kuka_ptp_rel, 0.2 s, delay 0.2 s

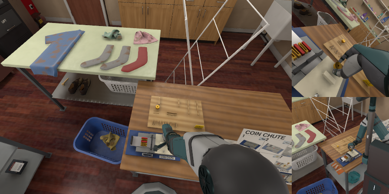R joints -86 39 126 -22 0, 79 486 69, 0 0 -100, 7 100 0, 15, tips 16 26 124, 15 68 125, 6 45 69. Torso joints 684. Base. Head 85 55. Camera -54 245 825, 5 57 -82, 100 -9 0

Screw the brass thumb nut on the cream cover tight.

GRIP(9.2)
SET_thumb({thumb_x -10.4, thumb_y 6.0, thumb_z 0.1})
SET_index({index_x 10.1, index_y -6.4, index_z 0.2})
